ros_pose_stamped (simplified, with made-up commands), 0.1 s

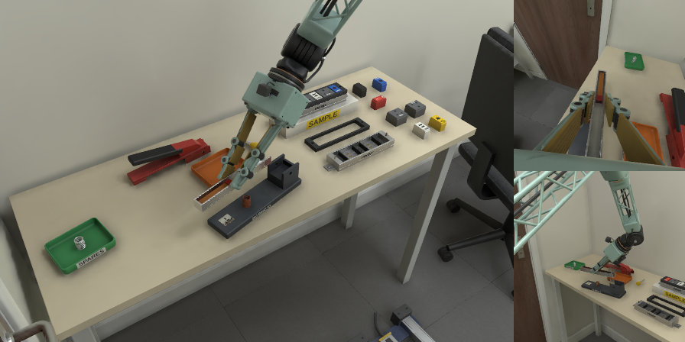R 784 495 115, -19 70 -69, 97 25 -2, 27. Base. Camera 68 878 842, 64 -40 -66, -53 -84 0
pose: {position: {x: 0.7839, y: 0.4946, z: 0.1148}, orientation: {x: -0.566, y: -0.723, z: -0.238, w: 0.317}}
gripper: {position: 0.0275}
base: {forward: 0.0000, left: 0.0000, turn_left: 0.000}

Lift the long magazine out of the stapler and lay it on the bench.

pose: {position: {x: 0.7934, y: 0.5439, z: 0.1008}, orientation: {x: -0.568, y: -0.716, z: -0.251, w: 0.319}}
gripper: {position: 0.0003}
base: {forward: -0.0001, left: 0.0000, turn_left: 0.000}
